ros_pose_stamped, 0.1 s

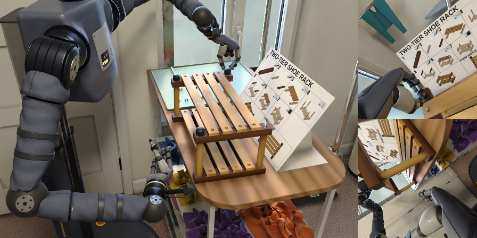R 290 -99 129, -30 77 56, 24 63 -74, 96, tips 15 -12 123, 21 106 124, 4 106 125, -13 107 122, -28 104 102. L 490 320 219, 0 -1 -100, -93 -37 0, 17, tips 15 -31 124, 24 -63 125, 6 -63 125, -10 -40 66, -21 -39 59. Base. Camera 461 -967 806, -11 83 -55, 99 12 -1
right_pose: {position: {x: 0.2900, y: -0.0986, z: 0.1286}, orientation: {x: -0.427, y: -0.191, z: -0.045, w: 0.883}}
right_gripper: {position: 0.0960}
right_thumb: {thumb_x: 0.0150, thumb_y: -0.0121, thumb_z: 0.1230}
right_index: {index_x: 0.0211, index_y: 0.1057, index_z: 0.1242}
right_middle: {middle_x: 0.0040, middle_y: 0.1064, middle_z: 0.1253}
right_ring: {ring_x: -0.0125, ring_y: 0.1067, ring_z: 0.1216}
right_little: {little_x: -0.0282, little_y: 0.1044, little_z: 0.1022}
left_pose: {position: {x: 0.4895, y: 0.3202, z: 0.2186}, orientation: {x: 0.828, y: -0.560, z: 0.003, w: 0.001}}
left_gripper: {position: 0.0171}
left_thumb: {thumb_x: 0.0149, thumb_y: -0.0308, thumb_z: 0.1241}
left_index: {index_x: 0.0239, index_y: -0.0627, index_z: 0.1250}
left_middle: {middle_x: 0.0060, middle_y: -0.0631, middle_z: 0.1253}
left_ring: {ring_x: -0.0100, ring_y: -0.0403, ring_z: 0.0661}
left_little: {little_x: -0.0211, little_y: -0.0394, little_z: 0.0593}
base: {forward: 0.0000, left: 0.0000, turn_left: 0.000}

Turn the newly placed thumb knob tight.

right_pose: {position: {x: 0.2904, y: -0.0988, z: 0.1285}, orientation: {x: -0.427, y: -0.191, z: -0.045, w: 0.883}}
right_thumb: {thumb_x: 0.0149, thumb_y: -0.0120, thumb_z: 0.1231}
right_index: {index_x: 0.0211, index_y: 0.1056, index_z: 0.1243}
right_middle: {middle_x: 0.0039, middle_y: 0.1063, middle_z: 0.1253}
right_ring: {ring_x: -0.0126, ring_y: 0.1067, ring_z: 0.1216}
right_little: {little_x: -0.0282, little_y: 0.1043, little_z: 0.1022}
left_pose: {position: {x: 0.4910, y: 0.3198, z: 0.2185}, orientation: {x: 0.939, y: -0.343, z: 0.003, w: 0.001}}
left_gripper: {position: 0.0168}
left_thumb: {thumb_x: 0.0151, thumb_y: -0.0312, thumb_z: 0.1246}
left_middle: {middle_x: 0.0060, middle_y: -0.0630, middle_z: 0.1253}
left_ring: {ring_x: -0.0101, ring_y: -0.0403, ring_z: 0.0665}
left_little: {little_x: -0.0208, little_y: -0.0394, little_z: 0.0593}
base: {forward: 0.0003, left: 0.0000, turn_left: 0.000}
